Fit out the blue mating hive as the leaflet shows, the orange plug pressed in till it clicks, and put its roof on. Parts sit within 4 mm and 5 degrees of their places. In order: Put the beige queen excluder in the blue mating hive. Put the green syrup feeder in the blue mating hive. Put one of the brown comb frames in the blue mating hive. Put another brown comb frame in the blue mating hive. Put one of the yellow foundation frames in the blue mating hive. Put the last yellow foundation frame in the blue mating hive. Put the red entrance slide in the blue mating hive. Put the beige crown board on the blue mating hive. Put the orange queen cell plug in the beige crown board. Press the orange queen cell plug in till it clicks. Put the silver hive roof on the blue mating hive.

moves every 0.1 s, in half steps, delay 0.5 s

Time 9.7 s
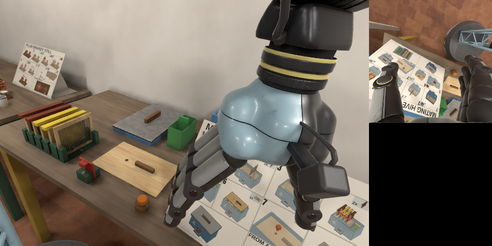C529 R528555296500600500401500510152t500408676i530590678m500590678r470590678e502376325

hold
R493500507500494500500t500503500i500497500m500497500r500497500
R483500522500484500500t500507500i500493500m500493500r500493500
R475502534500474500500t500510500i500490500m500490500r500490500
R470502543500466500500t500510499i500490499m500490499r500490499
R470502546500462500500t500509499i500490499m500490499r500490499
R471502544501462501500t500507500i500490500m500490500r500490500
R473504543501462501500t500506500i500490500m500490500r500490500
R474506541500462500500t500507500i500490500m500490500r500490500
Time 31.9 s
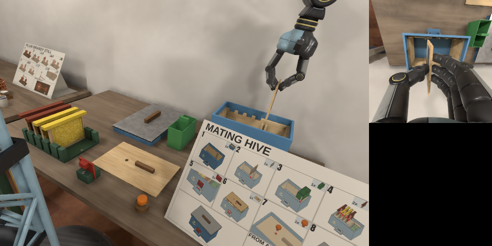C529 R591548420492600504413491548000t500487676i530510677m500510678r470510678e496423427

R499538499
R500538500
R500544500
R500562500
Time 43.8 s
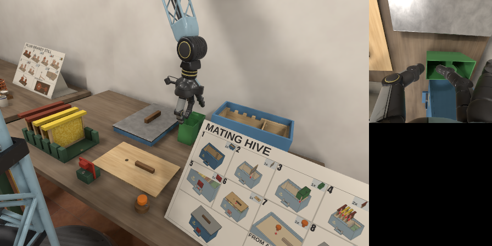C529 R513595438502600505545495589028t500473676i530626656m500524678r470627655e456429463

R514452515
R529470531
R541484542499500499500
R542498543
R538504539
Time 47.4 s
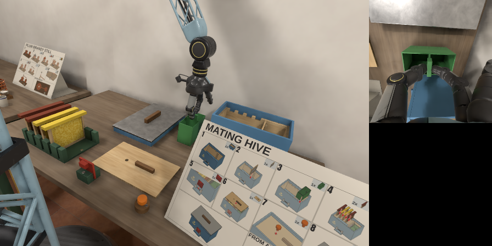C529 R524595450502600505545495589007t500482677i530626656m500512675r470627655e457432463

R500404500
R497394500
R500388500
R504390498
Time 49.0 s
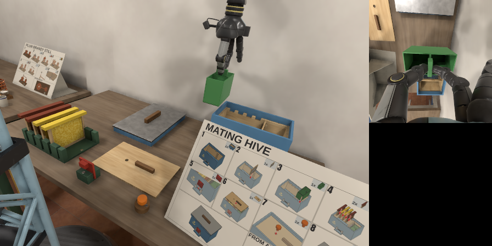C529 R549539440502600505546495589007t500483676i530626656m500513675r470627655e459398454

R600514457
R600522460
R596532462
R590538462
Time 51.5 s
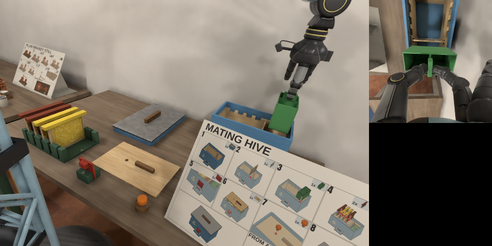C529 R604553418501600504548496588007t500483676i530626656m500513675r470627655e499433425

R499570499
R499580499
R500582500
R500576500
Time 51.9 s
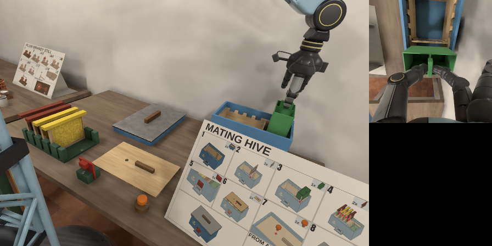C529 R604561418501600504548496588007t500483676i530626656m500513675r470627655e500439423

R499568499
R499548501
R499532501
R500522500
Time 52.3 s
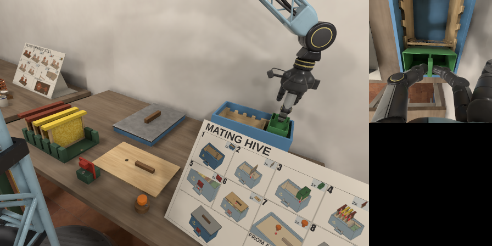C529 R604579418501600504548496588007t500483676i530626656m500513675r470627655e502452419

R500520497
R500510500
hold
hold
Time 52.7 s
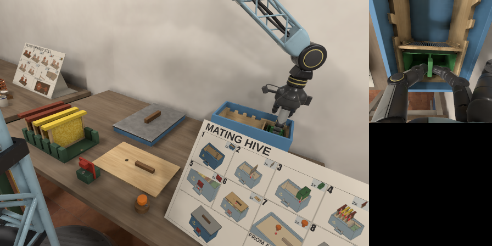C529 R604589418501600504548496588006t500483676i530626656m500513675r470627655e503462416

hold
Rt500485500m500507499
Rt500488498
Rt500489497m500507498
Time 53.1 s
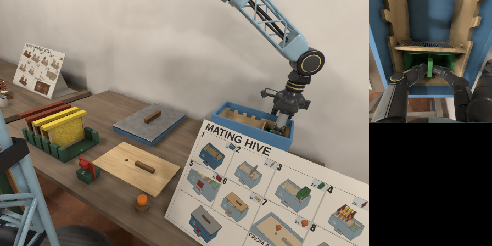C529 R604591418501600504548496588006t500483676i530626656m500513675r470627655e503464415

R500502500t500493499m500510501
Rt500498501m500508503
Rt500501502m500504503
Rt500503501m500501503
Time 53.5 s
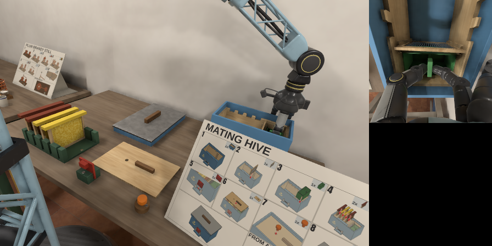C529 R604591418501600504548496588020t500474675i530626656m500518674r470627655e503464415

hold
Rm500499501
hold
hold
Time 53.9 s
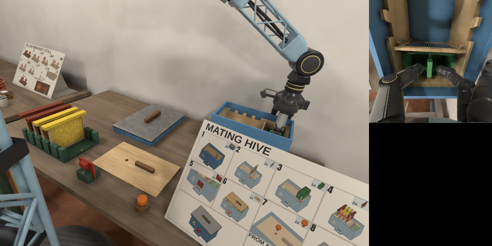C529 R604591418501600504548496588032t500471675i530626656m500526676r470627655e503464414

R499476499e502474507
R499454499e498454517
R500434503e496444523
R499430501e496446523
R501434501e494448519
R500452500e497466513
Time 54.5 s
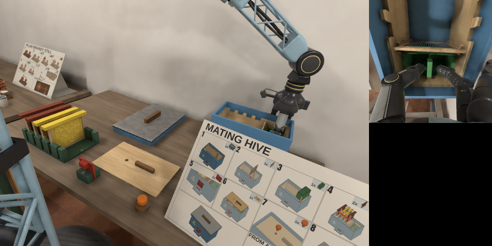C529 R604590418501600504548496588029t500473676i530626656m500525678r470627655e503462415

R500474500e498484506
R500490500e499494501
Re501500499
hold
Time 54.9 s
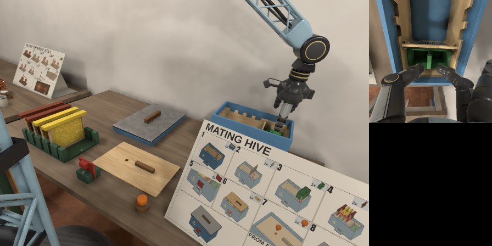C529 R604577418502600505548495588028t500473676i530626656m500525678r470627655e502450420

R494498500t500499500i500463522m500501500r500463523
R469492502497496500500i500459522r500459523
R439486502497492500500i500464515r500463516
R411480507497488500500i500480504m500501500r500480504
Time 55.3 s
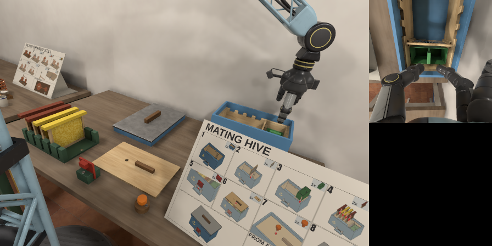C529 R604572418501600504548496588028t500473676i530626656m500525678r470627655e502448421

R396480506496486502500i500487501r500487501e449428567
R390484506496484502500i500489500r500489500e447426560
R388486505496484504500i500489500r500489500
R387488504495482503500i500489500r500489500
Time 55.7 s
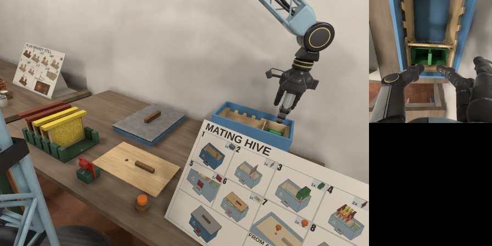C529 R600572418501600503546496589030t500472676i530592676m500525678r470592676e498443426

R388488505495480503500i500489500r500489500
R387492507495480503500i500489500r500489500
R388494505495480503500i500489500r500489500
R388494505495478503500i500489500r500489500e447452533
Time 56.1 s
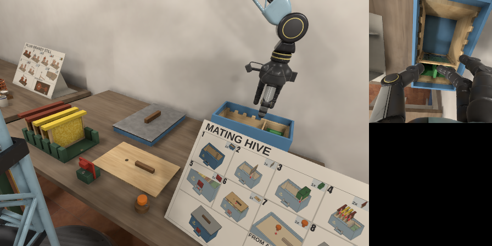C529 R578568419501600502536498593031t500472676i530573678m500526678r470573678e487427439

R387494507495478503500i500489500r500489500e448454529
R387494507493478502500i500489500r500489500e446458527
R388496505493478502500i500489500r500489500e445462526
R390496506493476502500i500488500r500488500e445462523
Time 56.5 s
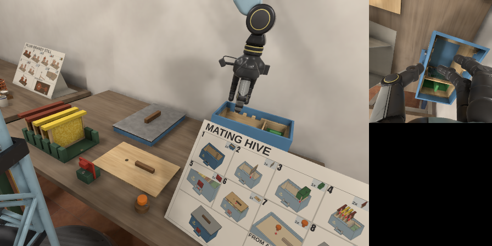C529 R552566420500600499521501598031t500472676i530558678m500526678r470558678e474415448

R387500507493476502500i500488500r500488500e447466520
R388500505493476502500i500488500r500488500
R390498506494476500500i500489500r500489500
R388500505494474500500t500505499i500500499m500497500r500499500
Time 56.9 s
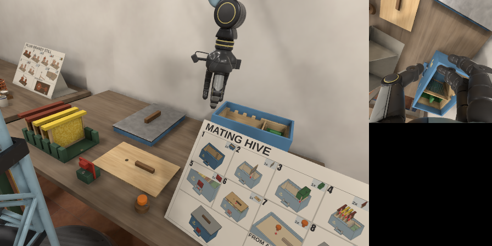C529 R531565421500600496506504600031t500472676i530546678m500526678r470546678e463405454

R388500505494474500500t500499500i500500501m500500501r500499500
R388502505494476500500t500499500i500498500m500501500r500497500
R388502505494476500500i500495501m500501500
R388504505493474499500i500496500
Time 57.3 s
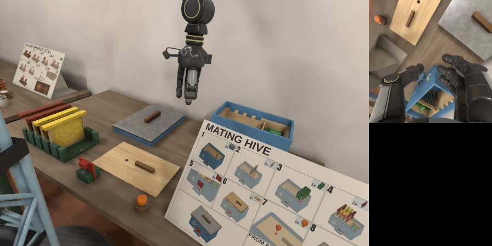C529 R507565421501600491488509599031t500472676i530532678m500526678r470532678e452396457

R388504505494474498500e401506536
R387504504494476498500e402504528
R390506501496476499500e404504524
R390508504496476499500e396508520
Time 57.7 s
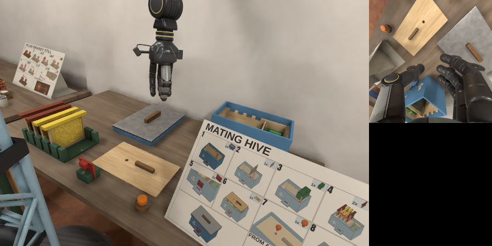C529 R480565423504599488468513594030t500472675i530528678m500526678r470527678e439392461

R388508505496476499500e389508516
R388508505494476498500e386508511
R390508504494478498500e386506505
R391510502497478497500e387508498
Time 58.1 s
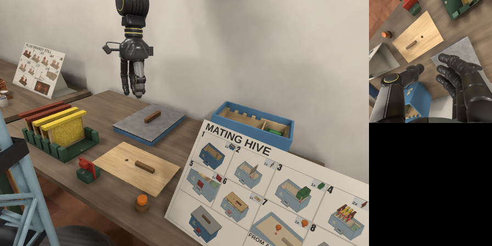C529 R459566423508599485453517587031t500472675i530527678m500526678r470526678e417393468

R390512504497478497500e385506491
R391512502497478497500e387506485
R393512503497480497500e385506478
R395516503497482497500e378510472
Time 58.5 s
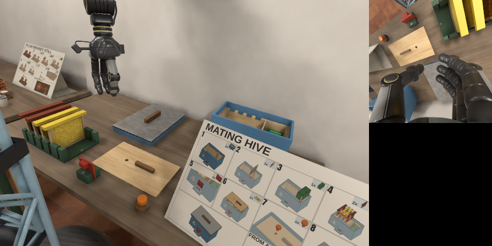C529 R432568424514598483438522575031t500472675i530527678m500526678r470526678e391395470

R397518502497482497500e376516462
R397522502499482499500e374516455
R394524502499482499500e378516448
R394530502499482499500e389520447
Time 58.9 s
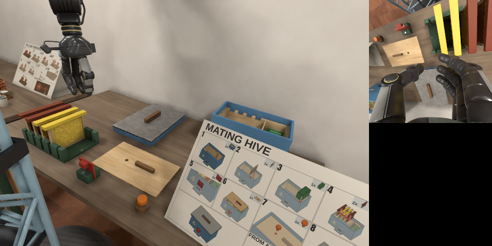C529 R409571425519597484427525564031t500472675i530527678m500526678r470526678e366396467

R398536500497484497500
R413538498499488499500
R435534498499490499500
R464522498500494500500
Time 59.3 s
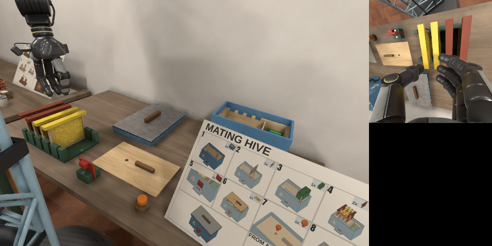C529 R386575425523596485420527553031t500472675i530527678m500526678r470526678e339400457

R487508499
hold
hold
hold
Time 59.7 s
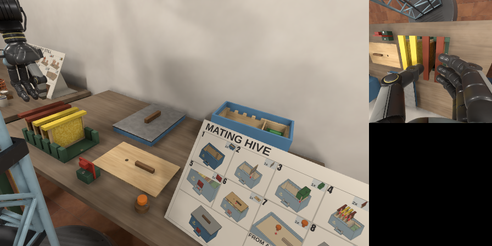C529 R368583425526596486416530545031t500472675i530527678m500526678r470526678e321406447

hold
hold
R505520497
R510540495
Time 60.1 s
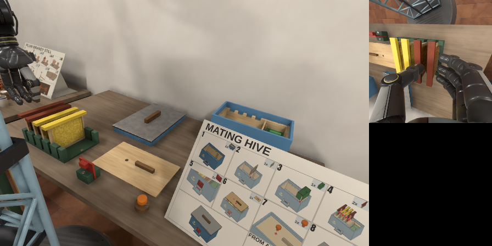C529 R366584424526596486415529544031t500472675i530527678m500526678r470526678e319407446

R511544497
R507534498
R508528497
R508524497
R505516497
